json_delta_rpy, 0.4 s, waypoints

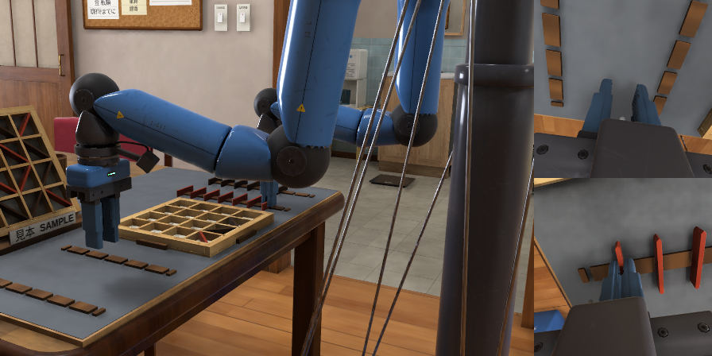R 385 -192 747, 0 0 -100, 100 0 0, 4. L 417 318 802, 0 0 -100, 1 -100 0, 26. Base. Camera -249 1004 1120, 46 -86 -23, -88 -47 1

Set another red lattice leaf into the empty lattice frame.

{"right": {"position": {"x": 0.1, "y": 1.0, "z": 20.7}, "rotation": {"roll": 0.0, "pitch": 0.0, "yaw": -0.5}, "grip": 0.00}, "base": {"forward": 0.1, "left": -0.1, "turn_left": 0.0}}
